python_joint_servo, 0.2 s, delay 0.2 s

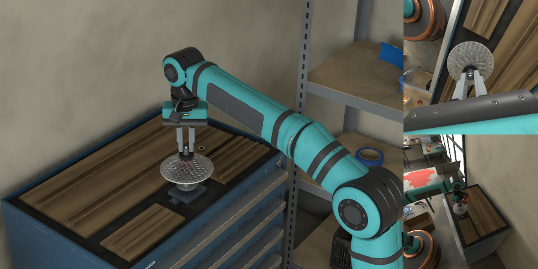R joints 30 9 74 0 97 45, 645 -344 147, 0 0 -100, 97 24 0, 16. Camera 216 1048 1073, 23 -82 -52, -96 -26 -1
arm.servo_j([0.532, 0.154, 1.291, 0.001, 1.693, 0.794])
arm.gripper.move(0.016)

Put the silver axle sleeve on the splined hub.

arm.servo_j([0.532, 0.149, 1.313, 0.002, 1.675, 0.794])
arm.gripper.move(0.000)
